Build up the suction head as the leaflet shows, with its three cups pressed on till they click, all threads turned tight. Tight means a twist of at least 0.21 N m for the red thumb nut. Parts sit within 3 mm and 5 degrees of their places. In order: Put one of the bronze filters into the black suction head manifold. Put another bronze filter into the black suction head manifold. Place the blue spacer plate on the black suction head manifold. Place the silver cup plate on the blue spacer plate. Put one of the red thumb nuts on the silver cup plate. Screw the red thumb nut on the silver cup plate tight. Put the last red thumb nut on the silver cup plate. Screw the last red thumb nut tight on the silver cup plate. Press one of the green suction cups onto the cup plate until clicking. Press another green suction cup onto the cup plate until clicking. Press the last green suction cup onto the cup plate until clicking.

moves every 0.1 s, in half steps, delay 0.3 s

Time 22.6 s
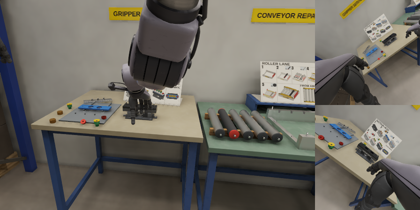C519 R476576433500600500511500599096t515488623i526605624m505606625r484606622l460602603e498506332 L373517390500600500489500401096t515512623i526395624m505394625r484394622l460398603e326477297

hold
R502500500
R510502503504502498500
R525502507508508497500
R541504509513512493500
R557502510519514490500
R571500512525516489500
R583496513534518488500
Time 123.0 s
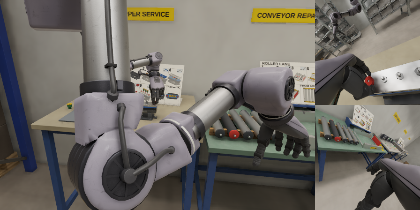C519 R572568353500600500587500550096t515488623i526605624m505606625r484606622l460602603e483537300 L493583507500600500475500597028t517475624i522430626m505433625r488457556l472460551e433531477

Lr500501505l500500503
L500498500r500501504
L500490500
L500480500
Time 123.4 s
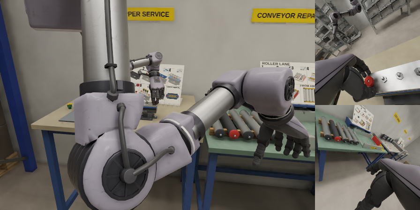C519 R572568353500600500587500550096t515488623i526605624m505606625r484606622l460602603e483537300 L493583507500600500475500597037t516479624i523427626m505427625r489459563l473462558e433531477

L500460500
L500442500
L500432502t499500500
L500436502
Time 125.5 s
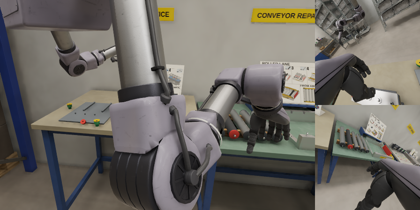C519 R572568371500600500572500569096t515488623i526605624m505606625r484606622l460602603e498537298 L459564501500600500453500588037t515479624i523427626m505427625r489460566l473462559e403527464

hold
hold
hold
L499500502500498500500m500499500
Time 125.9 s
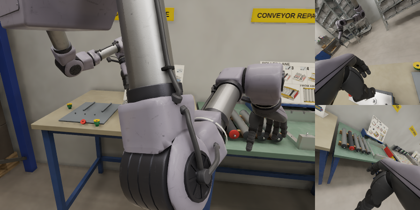C519 R572568373500600500571500571096t515488623i526605624m505606625r484606622l460602603e501537298 L456564501500600500451500587037t515479624i523427626m505427625r489460566l473462559e400527460

L494494506502492505500
L485492510505482512500
L468504521508464523500
L450522530512448533500
L439532533516440538500
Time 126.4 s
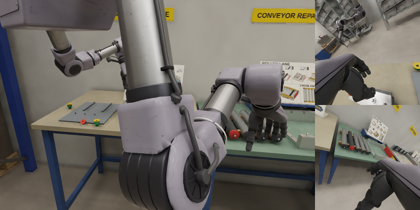C519 R572568373500600500571500571096t515488623i526605624m505606625r484606622l460602603e501537298 L456563501499600500449499586037t515479624i523427626m505427625r489460566l473462559e400527460

L434534535520438538500
L427534534523436537500
L425530534525436534500
L422528535530438532500
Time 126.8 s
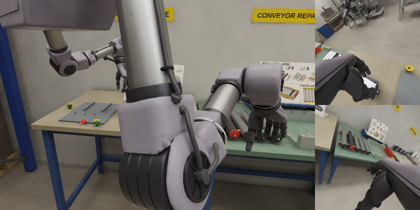C519 R572568373500600500571500571096t515488623i526605624m505606625r484606622l460602603e501537298 L443568508472596504422475558037t515479624i523427626m505426625r489460566l473462559e392527458

L419524536533440531500
L417520537538438530500
L414512538544440528500
L414506538548444526500
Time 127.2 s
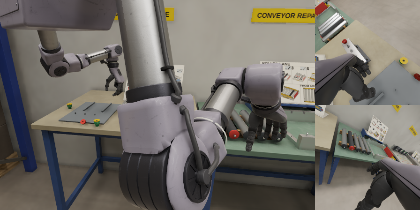C519 R572568373500600500571500571096t515488623i526605624m505606625r484606622l460602603e501537297 L428573515450587503415450517037t515479624i523427626m505426625r489460566l473462559e386527456

L414500538553448524500
L417490537558452520500
L421480537564458516500
L428470536569466512500
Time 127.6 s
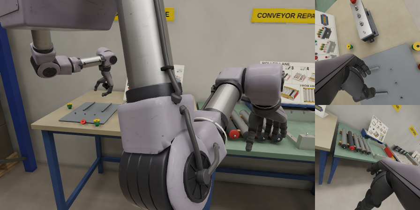C519 R572568373500600500571500571096t515488623i526605624m505606625r484606622l460602603e501537297 L407575524431573501434438458037t515479624i523427626m505426625r489460566l473462559e376527450

L437464532572476509500
L450456530576486507500
L467452523576498502500
L490450515574512497500
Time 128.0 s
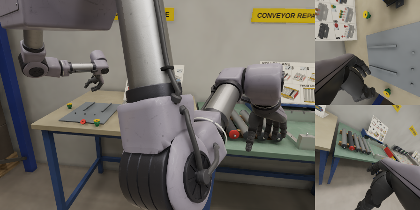C519 R572568373500600500571500571096t515488623i526605624m505606625r484606622l460602603e501537297 L393571531424564509456458421037t515479624i523427626m505426625r489460566l473462559e369525445

L511454501569528494500
L535468480562544490500
L555488461548556487500
L564514439529564488500
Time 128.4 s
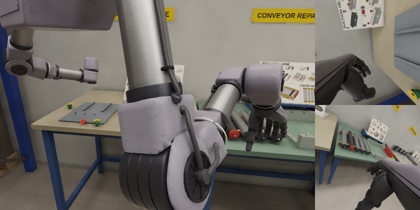C519 R572568373500600500571500571096t515488623i526605624m505606625r484606622l460602603e501537297 L386560537423551538459506409037t515479624i523427626m505426625r489460566l473462559e359522438

L565538421512566491500
L555556409497562494500
L542566405486558497500
L526570405479548500500
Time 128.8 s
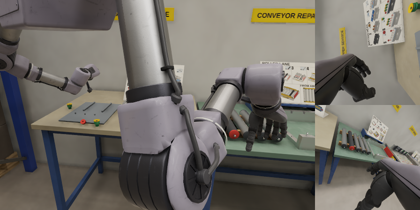C519 R572568373500600500571500571096t515488623i526605624m505606625r484606622l460602603e501537298 L397556531449536579432540438037t515479624i523427626m505426625r489460566l473462559e348515430

L511574404476542503500
L499574404472538505500
L488574405471534507500
L478570406470528509500
